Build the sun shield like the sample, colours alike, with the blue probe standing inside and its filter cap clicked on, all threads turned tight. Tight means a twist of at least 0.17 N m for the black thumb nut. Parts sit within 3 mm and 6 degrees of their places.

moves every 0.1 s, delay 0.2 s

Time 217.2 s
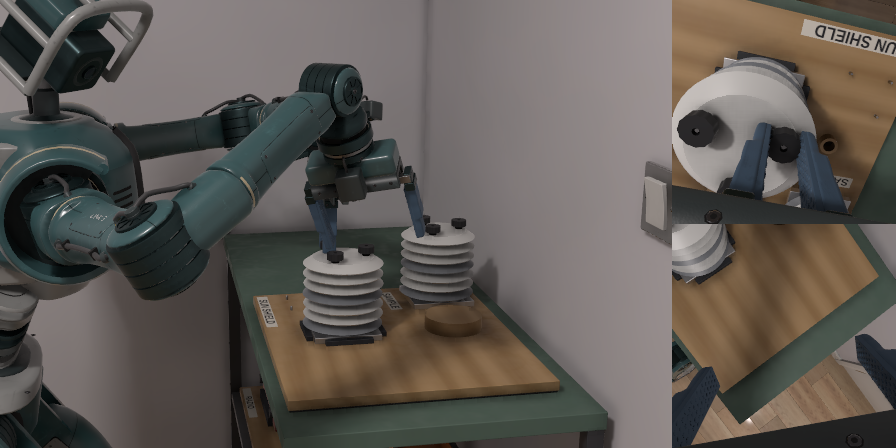C515 R512592565526591531595482473110e452577501 L497613631501600500472501596022e460576694

hold
L500500501500518500500e500498500
L500500501500535500500
L500500500500528500500
L500500500500511500500
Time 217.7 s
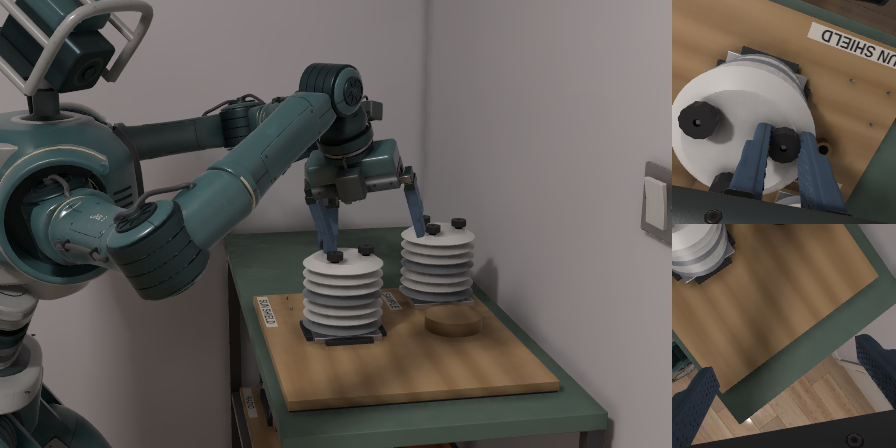C515 R512592565526591531595482473110e452577501 L497613631501600500488501599022e460576694

hold
hold
L500500500500501500515
hold
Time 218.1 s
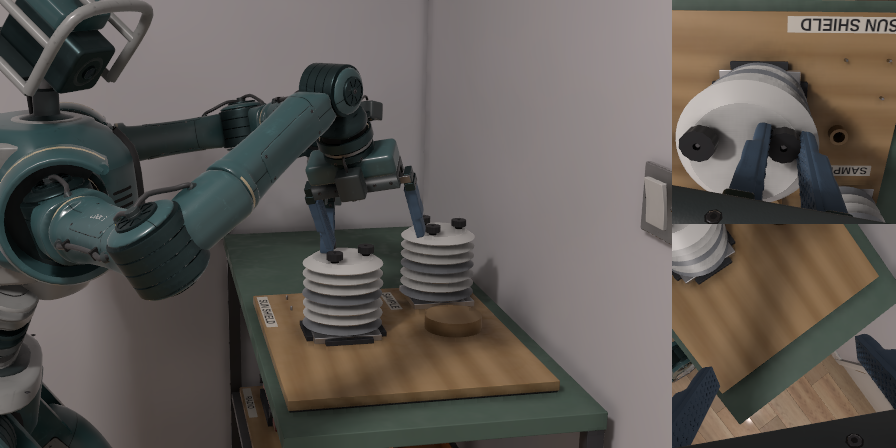C515 R512592565526591531595482473110e452577501 L497613631501600500504500600022e460576694

hold
hold
hold
hold
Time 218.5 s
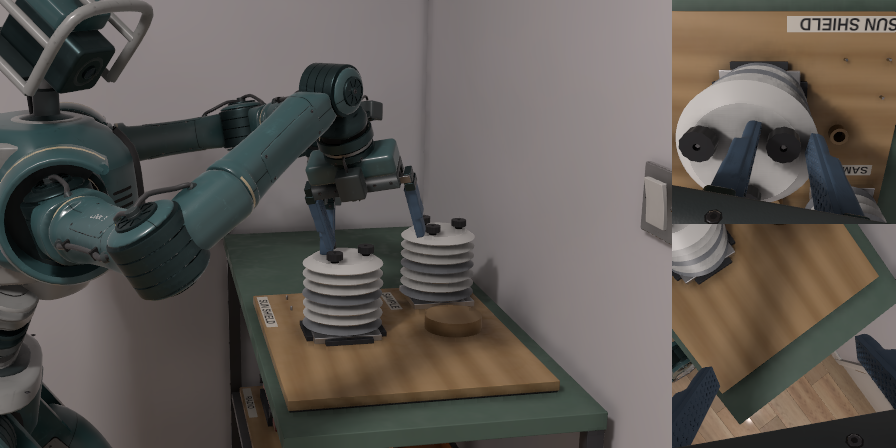C515 R512592565526591531595482473110e452577501 L497613631501600500505500600037e460576694

L500497500e499495501
L499493501e498489502
L493486503499500497500e494482511
L485481506498500494540e491483520
L475477510496500490540
L468476512495500488540
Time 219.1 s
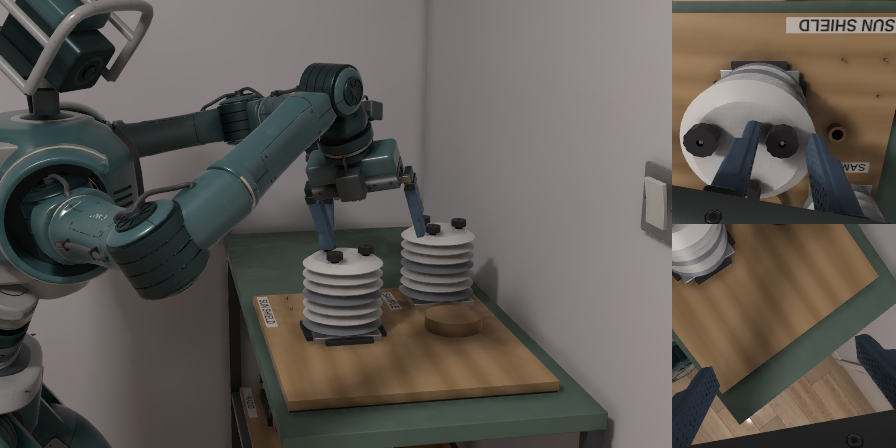C515 R512592565526591531595482473110e452576501 L495609632504600499505501600037e458570698

L465477514495500486540
L467478513495500487532
L475483510496500490500
L484489506497500494500
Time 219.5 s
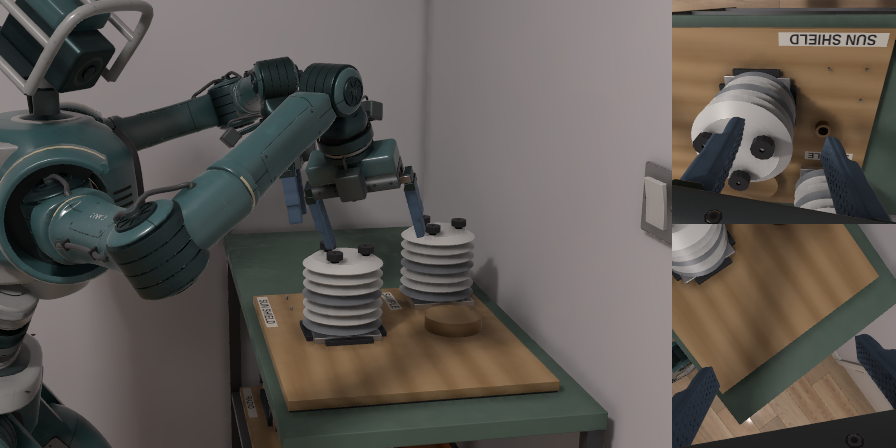C515 R512592565526591531595482473110e452576501 L484601636519598492506507600067e453567710

L493495503
hold
L500500500
hold
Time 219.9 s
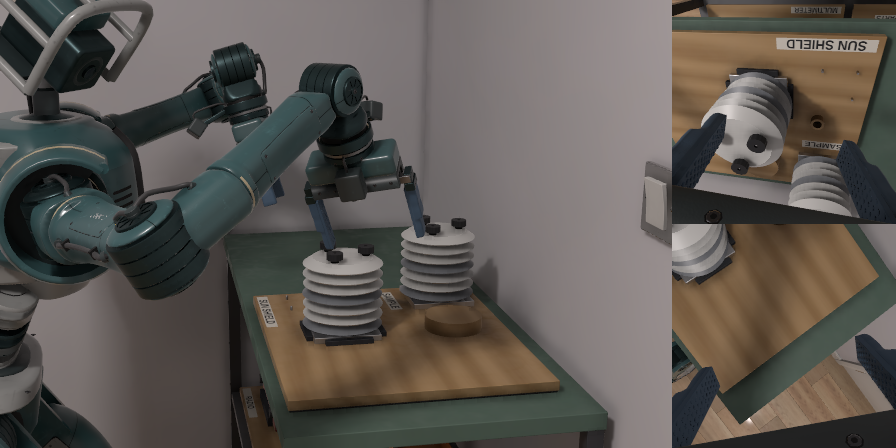C515 R512592565526591531595482473110e452576500 L476596639529595488507511599090e449565717

hold
hold
hold
hold
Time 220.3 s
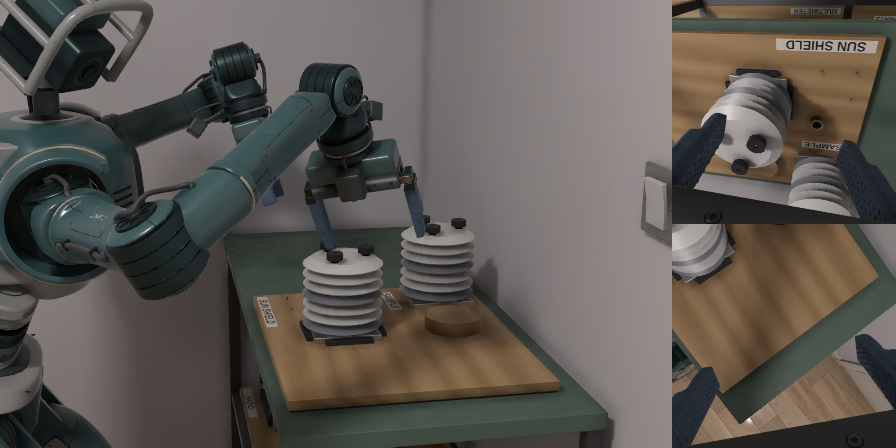C515 R512592565526591531595482473110e452576501 L476596639529595488507511599090e449565717

hold
hold
hold
hold
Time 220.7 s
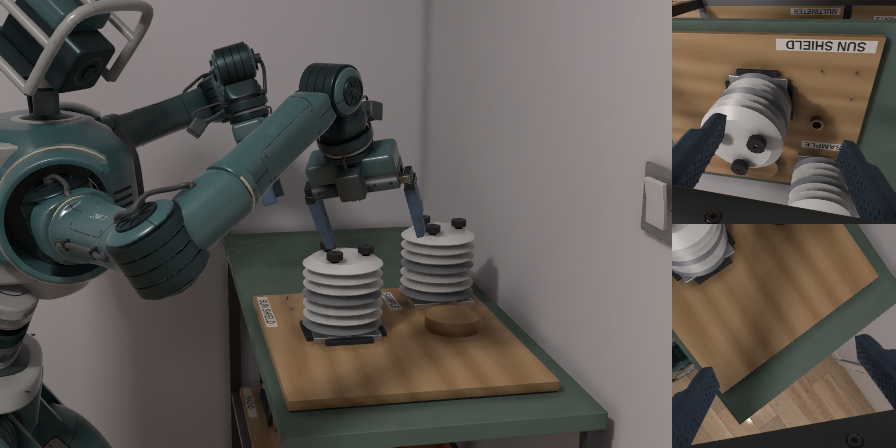C515 R512592565526591531595482473110e452576501 L476596639529595488507511599090e449565717

done
